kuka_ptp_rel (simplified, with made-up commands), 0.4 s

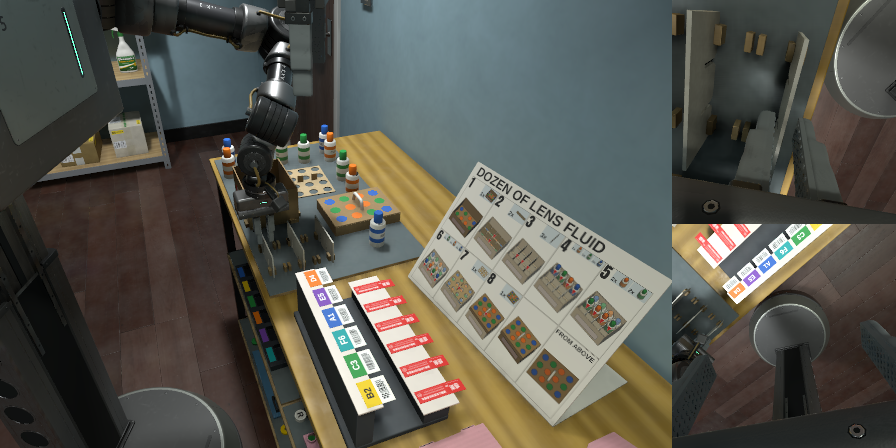R joints 151 -3 -146 91 -28 59 -173, 521 -82 562, 0 0 -100, 0 -100 0, 110. L joints 74 31 -117 117 -64 -28 -70, 363 218 84, 0 0 -100, -89 -45 0, 15. Torso joints 888. Base. Camera 599 -632 730, -7 81 -58, 100 9 1

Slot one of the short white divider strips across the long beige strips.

R: PTP_REL {A1 0.03, A2 0.03, A3 0.02, A4 0.07, A5 0.00, A6 -0.04, A7 0.02}
L: PTP_REL {A1 -2.26, A2 -0.26, A3 -0.29, A4 -2.91, A5 2.03, A6 -1.00, A7 -2.90}
